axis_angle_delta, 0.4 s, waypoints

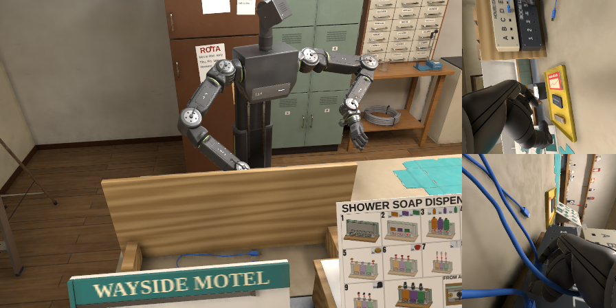R 595 -213 71, 70 -16 -70, 25 97 3, 5, tips 15 26 91, 15 49 93, 6 38 52, -9 36 47, -18 35 43. L 473 303 187, 56 47 -68, -64 77 0, 16, tips 14 -19 91, 14 -59 92, 5 -36 62, -8 -34 56, -18 -32 50. Base. Camera 1524 -653 1019, -80 25 -54, 32 95 -4

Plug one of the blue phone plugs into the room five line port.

right position: 0.6 -0.1 0.0; rotation: 0.95 0.28 0.16 0.5; gripper: 0.0; thumb: 0.1 1.3 -0.6; index: 0.3 -1.2 -0.7; middle: 0.0 0.0 0.0; ring: 0.0 0.0 0.0; little: 0.1 -0.1 0.1
left rotation: -0.99 -0.17 0.01 0.1; thumb: 0.0 0.0 0.0; index: 0.0 0.0 0.0; middle: 0.0 0.0 0.0; little: 0.0 0.0 0.0
